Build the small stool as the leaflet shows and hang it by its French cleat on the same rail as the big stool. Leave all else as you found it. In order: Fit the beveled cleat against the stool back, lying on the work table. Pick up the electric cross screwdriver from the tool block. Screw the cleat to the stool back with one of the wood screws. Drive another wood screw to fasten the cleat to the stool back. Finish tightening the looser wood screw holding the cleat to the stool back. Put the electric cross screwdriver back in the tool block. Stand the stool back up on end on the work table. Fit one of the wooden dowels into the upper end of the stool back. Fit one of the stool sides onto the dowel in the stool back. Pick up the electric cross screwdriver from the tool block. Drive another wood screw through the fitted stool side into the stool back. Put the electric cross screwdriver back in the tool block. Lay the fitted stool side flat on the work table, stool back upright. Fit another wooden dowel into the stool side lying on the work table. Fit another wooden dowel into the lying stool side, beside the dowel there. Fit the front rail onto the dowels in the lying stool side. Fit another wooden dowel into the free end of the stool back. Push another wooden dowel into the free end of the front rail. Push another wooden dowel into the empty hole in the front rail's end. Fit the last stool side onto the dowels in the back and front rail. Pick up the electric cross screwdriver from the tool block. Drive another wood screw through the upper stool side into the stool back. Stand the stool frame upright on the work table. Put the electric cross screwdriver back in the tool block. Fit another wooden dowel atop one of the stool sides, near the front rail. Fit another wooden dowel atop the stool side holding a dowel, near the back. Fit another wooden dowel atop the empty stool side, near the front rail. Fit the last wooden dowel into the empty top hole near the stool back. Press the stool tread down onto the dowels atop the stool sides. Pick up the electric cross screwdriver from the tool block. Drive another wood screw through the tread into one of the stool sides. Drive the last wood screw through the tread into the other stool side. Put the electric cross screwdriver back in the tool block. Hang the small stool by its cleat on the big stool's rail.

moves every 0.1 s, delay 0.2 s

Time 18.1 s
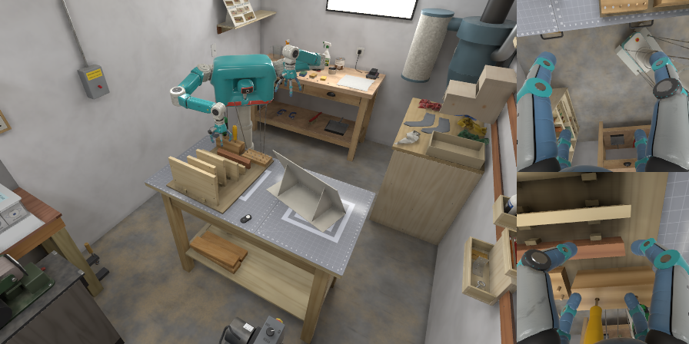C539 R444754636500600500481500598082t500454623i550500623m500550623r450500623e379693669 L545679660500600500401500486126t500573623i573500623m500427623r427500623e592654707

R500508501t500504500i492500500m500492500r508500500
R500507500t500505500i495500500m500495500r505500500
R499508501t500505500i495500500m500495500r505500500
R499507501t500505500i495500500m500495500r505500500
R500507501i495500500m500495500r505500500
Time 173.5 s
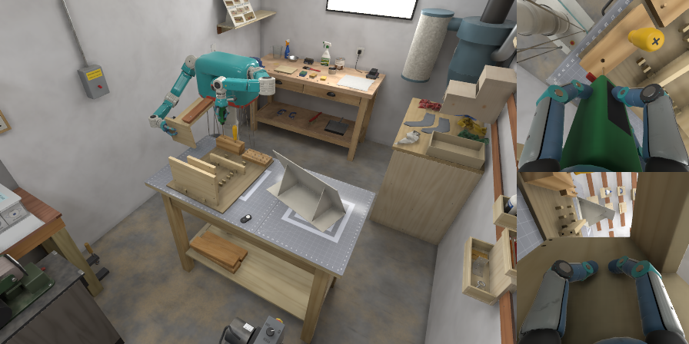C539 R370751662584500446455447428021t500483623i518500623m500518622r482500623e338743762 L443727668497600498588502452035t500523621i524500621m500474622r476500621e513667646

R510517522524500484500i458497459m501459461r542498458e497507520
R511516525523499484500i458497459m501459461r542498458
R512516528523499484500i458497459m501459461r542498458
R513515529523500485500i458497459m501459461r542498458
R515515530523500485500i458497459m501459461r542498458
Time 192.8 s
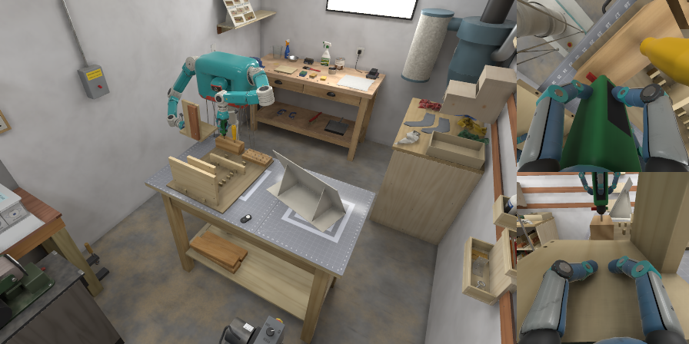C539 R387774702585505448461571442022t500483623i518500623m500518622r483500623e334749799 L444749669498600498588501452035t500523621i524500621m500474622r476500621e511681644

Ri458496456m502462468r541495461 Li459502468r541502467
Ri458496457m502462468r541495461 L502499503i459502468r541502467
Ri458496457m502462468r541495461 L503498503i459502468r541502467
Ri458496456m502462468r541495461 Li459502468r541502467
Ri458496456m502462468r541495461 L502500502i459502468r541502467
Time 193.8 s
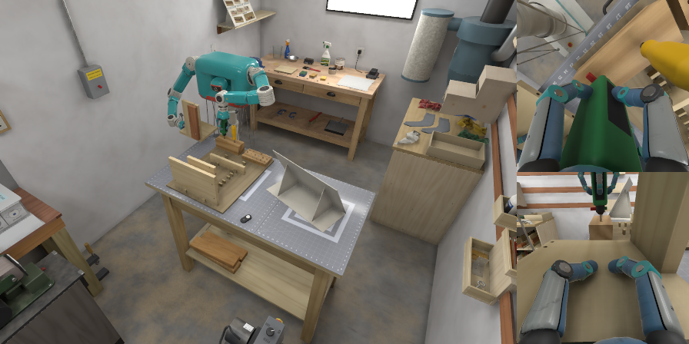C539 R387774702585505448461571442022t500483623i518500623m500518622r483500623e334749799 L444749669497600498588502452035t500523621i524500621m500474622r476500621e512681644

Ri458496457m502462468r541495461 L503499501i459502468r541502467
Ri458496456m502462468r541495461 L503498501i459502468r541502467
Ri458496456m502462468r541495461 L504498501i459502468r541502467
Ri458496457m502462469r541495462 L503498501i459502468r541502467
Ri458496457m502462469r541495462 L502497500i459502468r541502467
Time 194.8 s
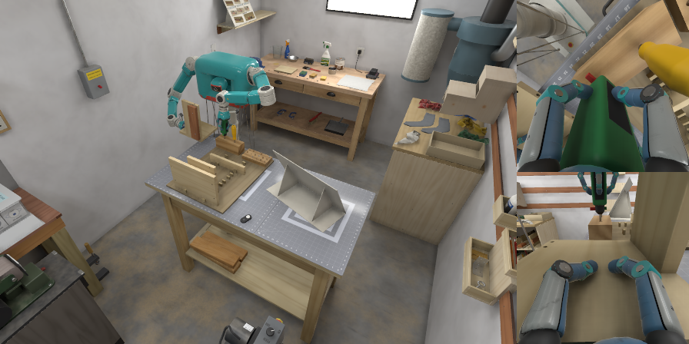C539 R387774702585505448461571442022t500483623i518500623m500518622r483500623e334749799 L445749669497600499588502452035t500523621i524500621m500474622r476500621e514681644

Ri458496457m502462469r541495462 Li459502468r541502467
Ri458496456m502462469r541495462 L502500498i459502468r541502467
Ri458496456m502462469r541495462 L502499498i459502468r541502467
Ri458496457m502462469r541495462 L502499498i459502468r541502467
Ri458496457m502462469r541495462 L502498498i459502468r541502467
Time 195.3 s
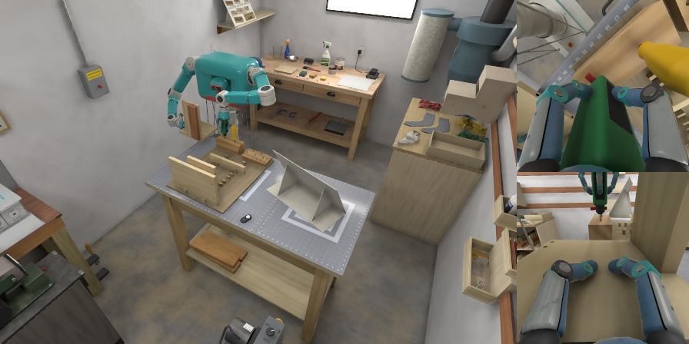C539 R387774702585505448461571442022t500483623i518500623m500518622r483500623e334749799 L446749668497600499588502452035t500523621i524500621m500474622r476500621e514681644

Ri458496456m502462469r541495462 L501498499i459502468r541502467
Ri458496456m502462469r541495462 L500499500i459502468r541502467
Ri458496457m502462469r541495462 L500500501i459502468r541502467
Ri458496457m502462469r541495462 Li459502468r541502467
Ri458496456m502462469r541495462 L501501501i459502468r541502467
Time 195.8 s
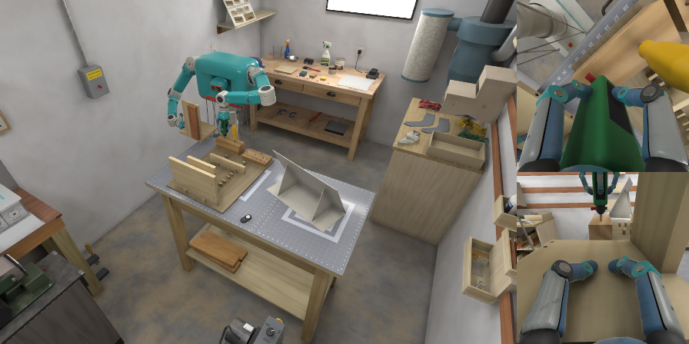C539 R387774702585505448461571442022t500483623i518500623m500518622r483500623e334749799 L445749668497600499588502452035t500523621i524500621m500474622r476500621e514681644

Ri458496456m502462469r541495462 L501501500i459502468r541502467
Ri458496456m502462469r541495462 L501500499i459502468r541502467
Ri458496457m502462469r541495462 L500499498i459502468r541502467
Ri458496457m502462469r541495462 Li459502468r541502467
Ri458496456m502462469r541495462 L500498499i459502468r541502467
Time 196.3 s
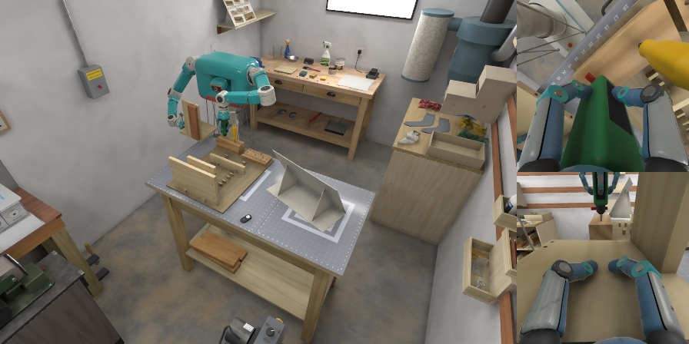C539 R387774702585505448461571442022t500483623i518500623m500518622r483500623e334749799 L445749668497600499588502452035t500523621i524500621m500474622r476500621e514681644

Ri458496456m502462469r541495462 L500498499i459502468r541502467
Ri458496457m502462470r541495462 L500498498i459502468r541502466
Ri458496457m502462470r541495462 L498496498i459502468r541502466
Ri458496456m502462469r541495462 L498497499i459502468r541502466
Ri458496456m502462469r541495462 L499499499i459502468r541502467
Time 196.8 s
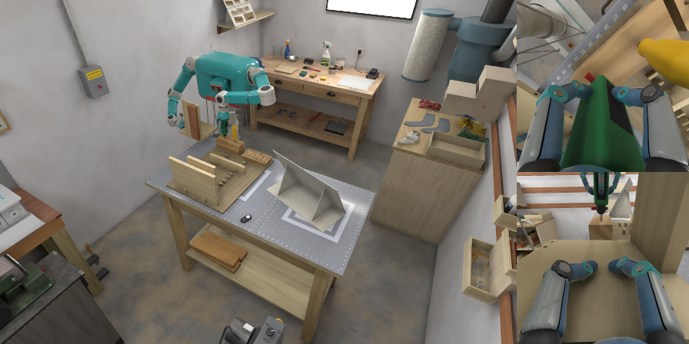C539 R387774702585505448461571442022t500483623i518500623m500518622r483500623e334749799 L445749667498600500588502452035t500523621i524500621m500474622r476500621e513681644

Ri458496456m502462469r541495462 L500501500i459502468r541502467
Ri458496456m502462469r541495462 L501501501i459502468r541502467
Ri458496457m502462470r541495462 Li459502468r541502466
Ri458496457m502462470r541495462 L500501501i459502468r541502466
Ri458496456m502462470r540495462 L499499501i459502468r541502466
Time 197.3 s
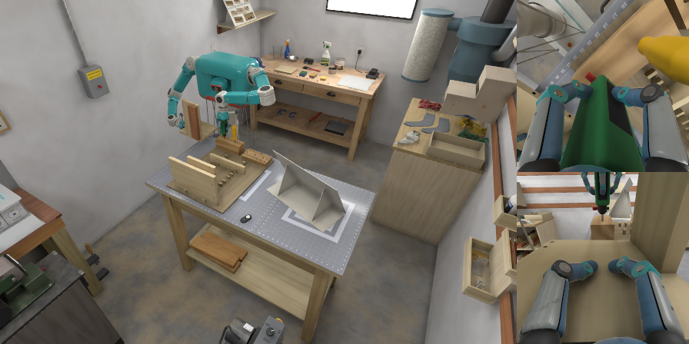C539 R387774702586505448461571442022t500483623i518500623m500518622r483500623e334749799 L445749667498600499588502452035t500523621i524500621m500474622r476500621e513681644

Ri458496456m502462470r540495462 Li459502468r541502466
Ri458496456m502462470r540495462 L500499502i459502468r541502466
Ri458496456m502462470r540495462 L499498502i459502468r541502466
Ri458496456m502462469r540495462 L498498502i459502468r541502466
Ri458496456m502462469r540495462 L499497501i459502468r541502466
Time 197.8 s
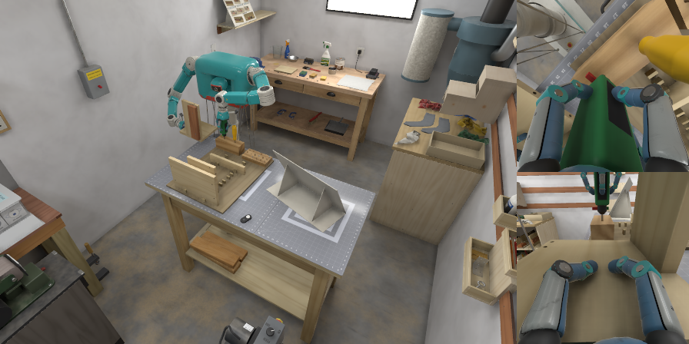C539 R387774702585505448461571442022t500483623i518500623m500518622r482500623e334749799 L444749667498600499588501452035t500523621i524500621m500474622r476500621e512681644

Ri458496456m502462469r540495462 L499497502i459502468r541502466
Ri458496457m502462470r540495462 L498498502i459502468r541502466
Ri458496457m502462470r540495462 Li459502468r541502466
Ri458496456m502462470r540495462 L498498502i459502468r541502466
Ri458496456m502462470r540495462 Li459502468r541502466
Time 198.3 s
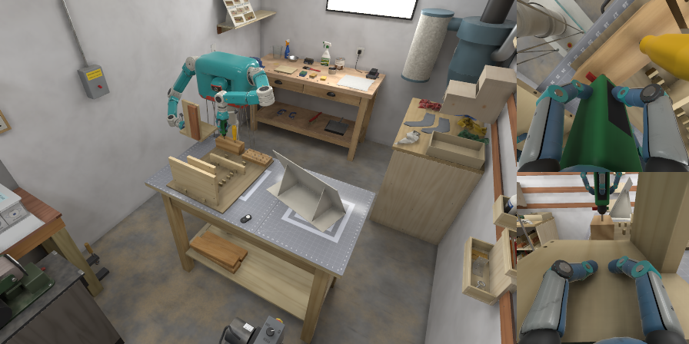C539 R387774702585505448461571442022t500483623i518500623m500518622r482500623e334749799 L444749667498600499588501452035t500523621i524500621m500474622r476500621e512681644

Ri458496456m502462470r540495462 Li459502468m499542469r541502466
Ri458496456m502462470r540495462 Li459502468m499542469r541502466
Ri458496456m502462470r540495462 Li459502468m499542469r541502466
Ri458496456m502462470r540495462 Li459502468m499542469r541502466
Ri458496456m502462470r540495462 L498496500i459502468m499542469r541502466
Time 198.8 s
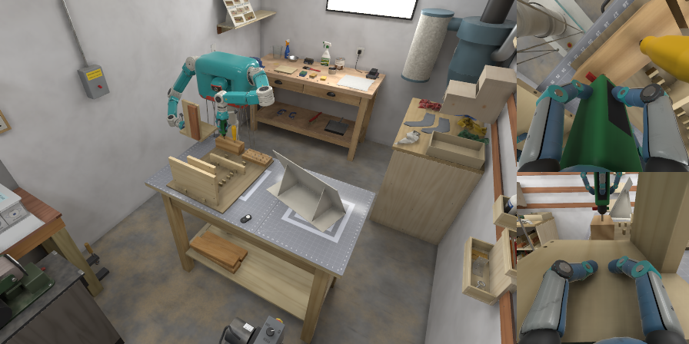C539 R387774702585505448461571442022t500483623i518500623m500518622r482500623e334749799 L444749668498600499588501452035t500523621i524500621m500474622r476500621e511681644

Ri458496456m502463470r540495462 L496494499i459502468m499542469r541502466
Ri458496456m502463470r540495462 L497498499i459502468r541502466
Ri458496456m502463470r540495462 L499504500t500477487i466502478m499535479r534502477
Ri458496456m502463470r540495462 L500504501t500492496i487501495m500514495r514501494
Ri458496456m502463470r540495462 Lt500501500i500500501m500499500r499500500
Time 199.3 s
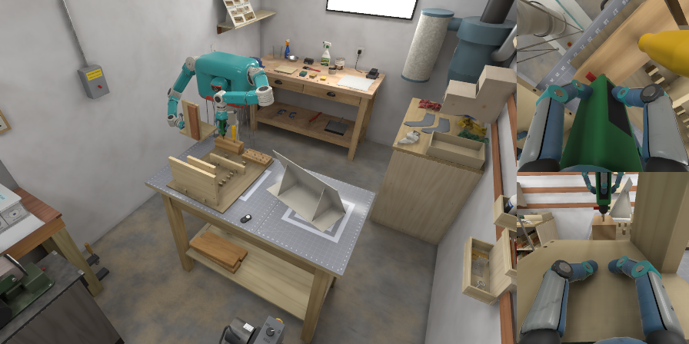C539 R387774702585505448461571442022t500483623i518500623m500518622r482500623e334749799 L443749667498600499588501452035t500523621i524500621m500474622r476500621e511681644

Rt501531476i458496456m502463470r540495462 Lt500502500i501500500m500498500r498500500
Ri458496456m502463470r540495462 Lt500502500i502500500m500497500r498500500
Ri458496456m502463470r540495462 Lt500503500i503500500m500497500r497500500
Ri458496456m502463470r540495462 L501501502t500507502i507500501m500494501r493500501
Ri458496456m502463470r540495462 Lt500509502i507500501m500495500r493500501
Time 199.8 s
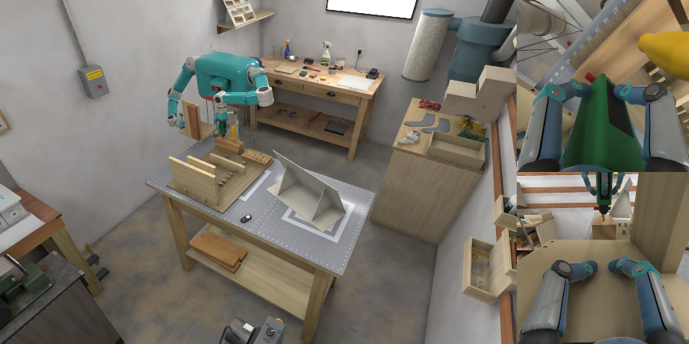C539 R387774702585505448461571442022t500483623i518500623m500518622r482500623e334749799 L442749667497600499588502452042t500526621i527500622m500471623r472500622e511681644

Ri458496456m502463470r540495462 Lt500506501m500496500r495500501
Ri458496456m502463470r540495462
Ri458496456m502463470r540495462 L501498501
Ri458496456m502463470r540495462 L501493501
Ri458496456m502463470r540495462 L501486501
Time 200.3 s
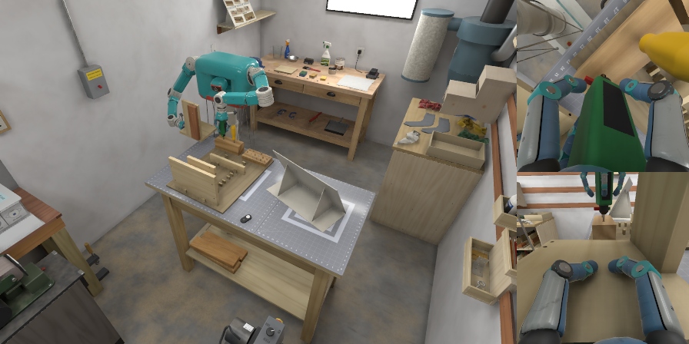C539 R387774702586505448461571442022t500483623i518500623m500518622r482500623e334749799 L442750667498600499588501452056t500535623i534500623m500466623r466500623e511682644

Ri458496456m502463470r540495462 L501474501
Ri458496456m502463470r540495462 L501463502
Ri458496455m502463470r540495462 L501457503500501500500
Ri458496455m502463470r540495462 L500456504500503500500
Ri458496456m502463470r540495462 L496459506500508500500
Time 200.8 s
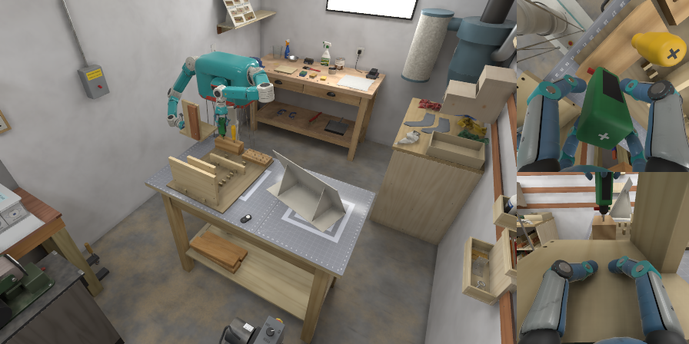C539 R387774702586505448461571442022t500483623i518500623m500518622r482500623e334749799 L443737667497600498588502452056t500535622i534500623m500465623r466500623e512676644

Ri458496456m502463470r540495462 L491464508500514500500
Ri458496456m502463470r540495462 L486470512500522500500
Ri458496456m502463470r540495462 L482474515500528500500e478487501
Ri458496455m502463470r540495462 L480476516499531501500
Ri458496455m502463470r540495462 L479476516499532501500
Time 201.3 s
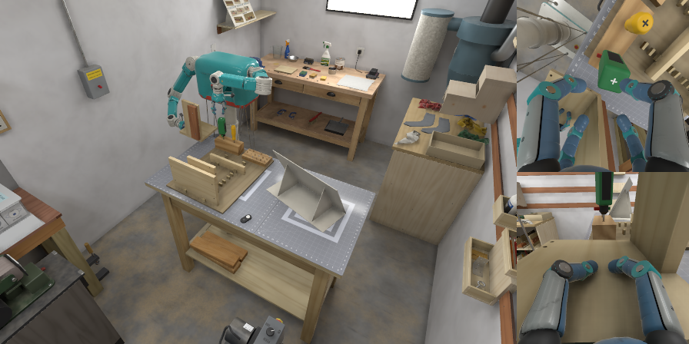C539 R387774702585505448461571442022t500483623i518500623m500518622r482500623e334749799 L438718671497600499572502430056t500535622i534500623m500465623r466500623e508666645

Ri458496456m502463471r540495463 L480477517500532500500
Ri458495456m502463470r540495462 L479477516500532501500
Ri458496456m502463471r540495463 L478478515500532501500
Ri458496455m502463470r540495462 L478479514499532501500
Ri458496455m502463470r540495462 L477481511499532501500
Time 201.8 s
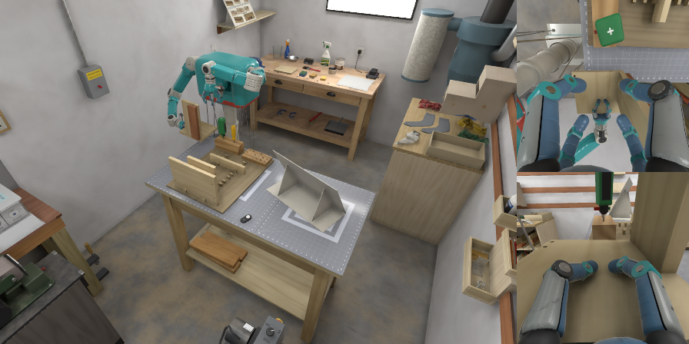C539 R387774702585505448461571442022t500483623i518500623m500518622r482500623e334749799 L426706679496600501520502402056t500535622i534500623m500465623r466500623e494661646

Ri458496456m502463471r540495463 L475482508499532501500e473495507
Ri458495456m502463470r540495462 L473484506499532501500e473496508
Ri458496456m502463471r540495463 L472486504499533501500e473498509
Ri458496456m502463471r540495463 L471489501499532501500
Ri458496455m502463470r540495462 L470489498499532501500
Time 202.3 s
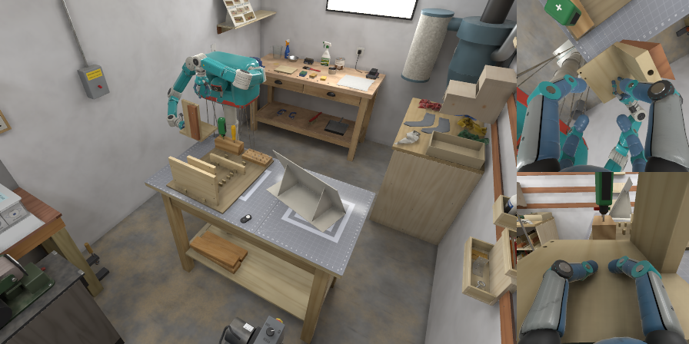C539 R387774702585505448461571442022t500483623i518500623m500518622r482500623e334749799 L412697683496600502460500408056t500535622i534500623m500465623r466500623e479659650

Ri458496455m502463470r540495462 L469490497499532501500
Ri458496456m502463471r540495463 L468492496499533501500e477491515
Ri458495456m502463470r540495462 L468492495499533501500e477489517
Ri458496455m502463470r540495462 L470493495499531502500e476496516
Ri458496456m502463471r540495463 L478504497499522502500
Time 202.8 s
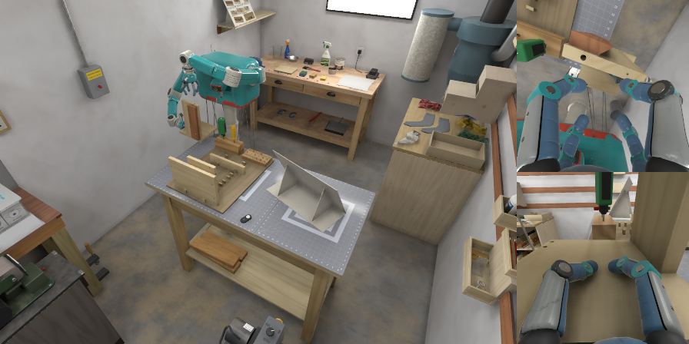C539 R387774702585505448461572442022t500483623i518500623m500518622r482500623e334749799 L395693681497600504415499447056t500535622i534500623m500465623r466500623e464658656

Ri458495456m502463470r540495462 L488513499499512501500
Ri458495456m502463471r540495463 L496511500499505501500
Ri458496456m502463471r540495463
Ri458496455m502463470r540495462
Ri458496455m502463470r540495462 L501498502500500500500
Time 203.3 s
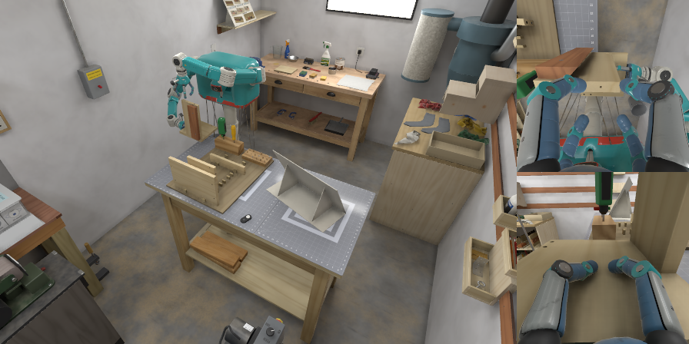C539 R387774702585505448461572442022t500483623i518500623m500518622r482500623e334749799 L386696680496600503404497474056t500535622i534500623m500465623r466500623e456659661

Ri458495456m502463471r540495463
Ri458495456m502463470r540495462 L501499501
Ri458495456m502463471r540495463 L501503500
Ri458496456m502463471r540495463 L501509500t500498500i499500500m500501500r501500500
Ri458495456m502463471r540495463 L501515500501500500500t500495499i491500498m500509498r509500498
Ri458495456m502463471r540495463 L501519499502501501500t500498500i498500500m500503500r503500500
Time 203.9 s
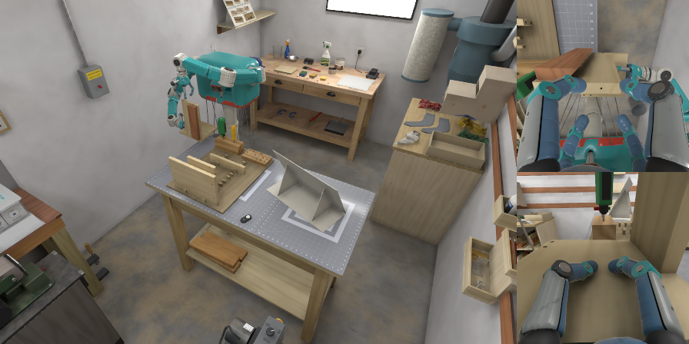C539 R387774702585505448461571442022t500483623i518500623m500518622r482500623e334749799 L386697680496600504404497474056t500535622i534500623m500465623r466500623e456660660

Ri458495456m502463471r540495463 L500523500t500494499i491500498m500510498r510500498
Ri458495456m502463471r540495463 L500525502500500500500t500488497i484500495m500517495r517500494
Ri458495456m502463471r540495463 L499526504t500499500i498500500m500502500r502500500
Ri458496455m502463470r540495462 L500525503t500505502i507500503m500492503r492500503e501513497
Ri458496455m502463471r540495463 L500520502i512500504m500488504r487500504e501508498
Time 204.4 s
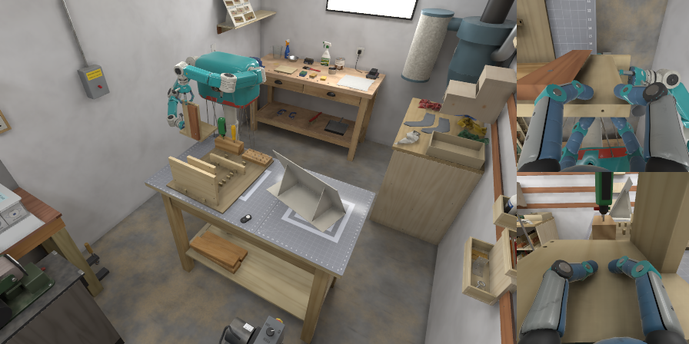C539 R387774702585505448461571442022t500483623i518500623m500518622r482500623e334749799 L386710679496600505403498474031t500524621i521500620m500480620r480500620e457667658

Ri458495457m502463471r540495463 L501513501i510500502r493500501
Ri458495457m502463471r540495463 L501506502m500498500
Ri458495457m502463471r540495463 Li504500501
Ri458495456m502463471r540494463
Ri458495457m502463471r540494463 Lt500496500i497500500m500505500r504500500
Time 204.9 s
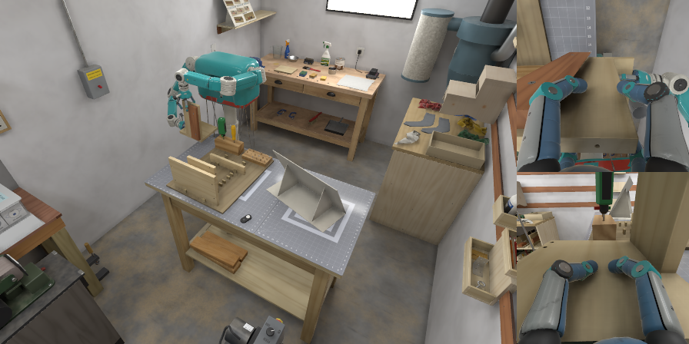C539 R387774702586505449461571442022t500483623i518500623m500518622r482500623e334749799 L386718680496600505403498474049t500531623i534500623m500469623r469500623e457672657

Ri458495457m502463471r540494463 Lt500488500i486500499m500512500r511500500
Ri458495457m502463471r540494463 Lt500488500i486500499m500512500r511500500
Ri458495457m502463471r540494463 Lt500488500i486500499m500512500r511500500
Ri458495457m502463471r540494463 Lt500495500i489500499m500501499r505500500
Ri458495457m502463471r540494463 Lt500500499i494500500r499500500
Ri458495457m502463471r540494463 Lt500499499i499500499m500503498r501500499
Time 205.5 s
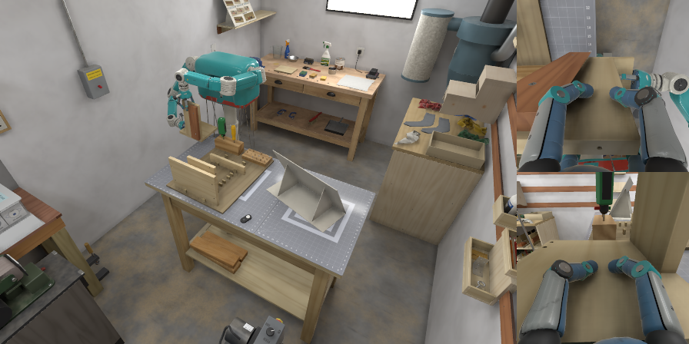C539 R387774702586505449461571442022t500483623i518500623m500518622r482500623e334749799 L386718680496600505403498474027t500519623i523500624m500478624r478500623e457672657

Ri458495457m502463471r540494463 Lt500484492i482500490m500524489r522500489
Ri458495457m502463471r540494463 Lt500472483i466500475m500539474r538500474
Ri458495457m502463471r540494463 Lt500466474i459500461m500546459r544500460
Ri458495457m502463471r540494463 Li460500462m500544460r543500461
Ri458495457m502463471r540494463 L500498501
Ri458495457m502463471r540494463
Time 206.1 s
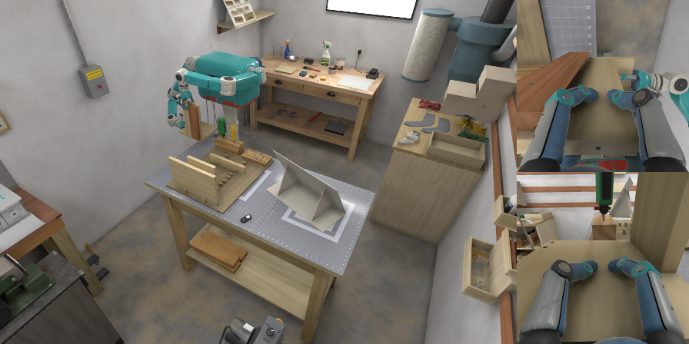C539 R387774702586505449461571442022t500483623i518500623m500518622r482500623e334749799 L386718680496600505403498474021t500516623i517500622m500481623r481500623e457672657

Ri458495457m502463471r540494463
Ri458495457m502463471r540494463
Rt500525484i463498469m502470480r535497473
Rt500509496i485498493m501489495r513498494
Rt500499500i501500500m500501500r499500500
Rt500498500i502500500m500502500r498500500
Rt500497500i504500500m500502500r498500500
Rt500496500i504500500m500503500r497500500
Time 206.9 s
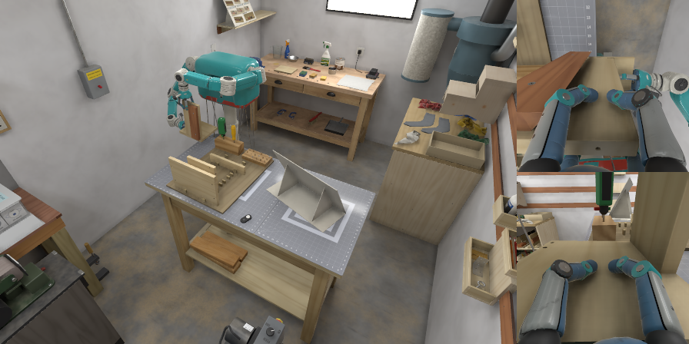C539 R387773702586505448461571442024t500482623i518500623m500520623r481500623e334749799 L386718680497600506403498475021t500516622i517500622m500481623r481500623e457672657

Rt500494500i505500500m500505500r495500500
Rt500496500m500505500
Rm500504500r497500499
Rr498500499
R500499502t500499500i502500500m500502500r498500499
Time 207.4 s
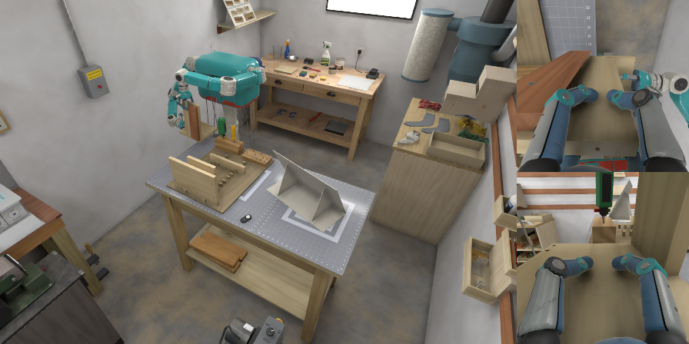C539 R387773702586504448461571441038t500475623i524500623m500526623r474500623e334749799 L386718680496600505403498475021t500515622i517500622m500481623r481500623e457672657

R496499504m500501500
R490498508t500498500i502500500r499500500
R480498514m500499500
R472497519t500498500i502500500
R467495521499499502500 Lt500469476i459500462m499544460
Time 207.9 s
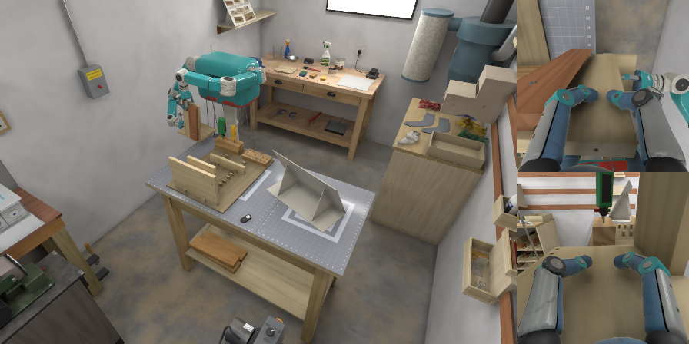C539 R385773703586504448461571441042t500474623i526500623m500529623r471500623e334749800 L386719680496600505403497474021t500515622i517500622m500481623r481500623e457672657

R467491522499497504500i502500500m500501500r500500501 L502496501
R472484519498493508500t500499500m500501500 L503496499500497499500
R478476516497489513500t500498500m500501500 L505497497500492499500
R484467512495486519500i501500500r501500500e468464496 L510498493500485499500
R488463510494483523500t500498500i502500500m500500499r499500499e467458492 L514499489500479499500
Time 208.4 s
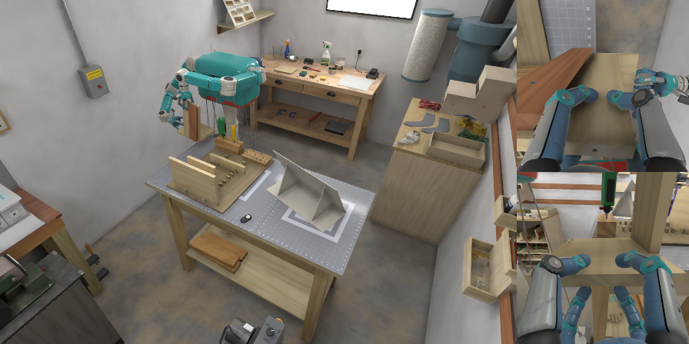C539 R369770714588509453460567438045t500472623i529500623m500530623r470500624e327741808 L386718680495600505404497473021t500515622i517500622m500481623r481500622e458672657

R491460509494481524500 L517498487500474499500
R491459510495481524500t500499500i502500500r498500500 L518498487500470499500
R491460510495481524500t500499500m500501500 L519497488500469499500
R492460510494481525500t500499500i502500500m500502500r498500500 L519497491501468500500
R492459510494481525500t500499500i501500500r499500500 L520497493501468500500
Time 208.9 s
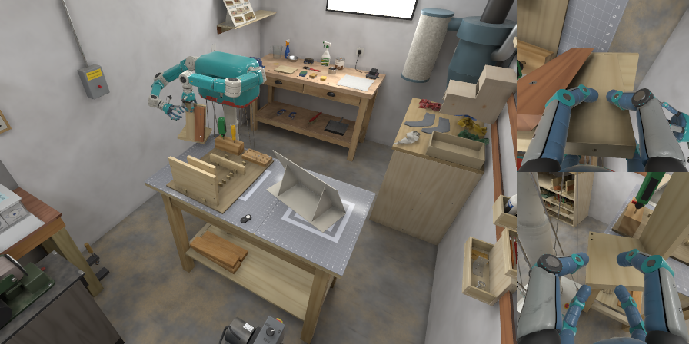C539 R361752719588542478460543419048t500469623i531500623m500531623r469500623e311720804 L393720673494600502423497436021t500515622i517500622m500481623r481500623e465672652

R492459510494480525500t500498500i501500500r498500500 L519496495501468499500e517494494
R492460510494480524500i501500500r499500500 L517497498500468499500i459499461m499544460r543499461e514492496
R492460510494481524500i502500500m500501500r498500500 L515497501500469499500i459499461m499544460r543499461
R492460511494481525500t500499500 L514498503501469499500m499544459r543499460
R493461511494481525500t500499500i502500500m500502500 L514497504501468500500
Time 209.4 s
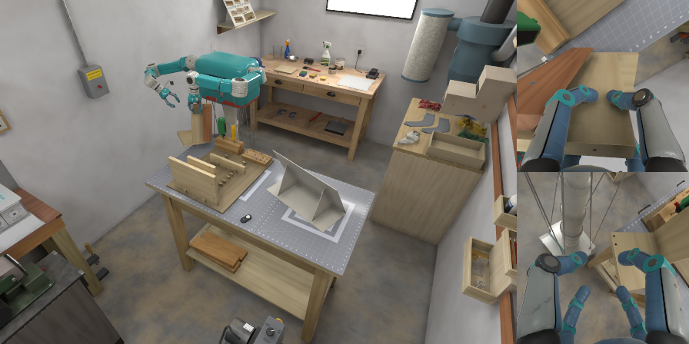C539 R355731725564577499478517404052t500467623i532500623m500533623r467500623e304699795 L403720669494600499473497404021t500515622i517500622m500481623r481500623e475670648

R493461511495481524500t500499500r499500500 L512493505500468500500t500470477i459499461m499544459r543499461
R493461511495482524500e500464487 L509488506500468499500i459499460m499544459r543499460
R494465510495483522500e502459492 L506483509500468499500i459499460m499544459r543499460
R495471509496486518500e504460498 L505480510500468500500i459499460m499544459r543499460
R497479507497490513500e503473501 L502480510500468500500i459499460m499544459r543499460
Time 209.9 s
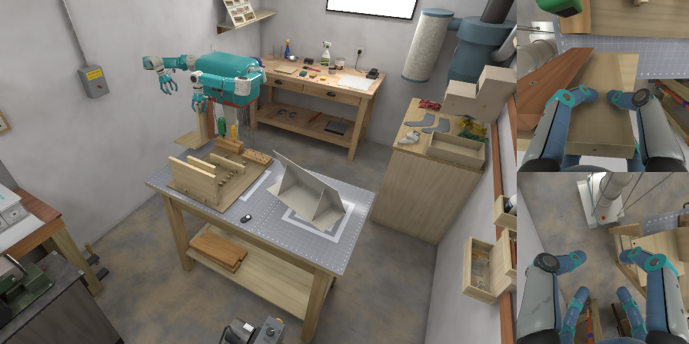C539 R350711730521598505509503400055t500466623i535500623m500534623r466500623e302681787 L409719670497600495532496405021t500515622i517500622m500481623r481500623e478667648

R498486505498494508500e503483501 L499479510500469500500i459499460m499544459r543499460
R499493503499497503500 L496484510500469500500i459499460m499544459r543499460
L494489510500468501500i459499460m499544459r543499460
R501499501500500500500 L492496509500468501500i459499460m499544459r543499460
L490503508500468500500i459499460m498544459r543499460e486495507
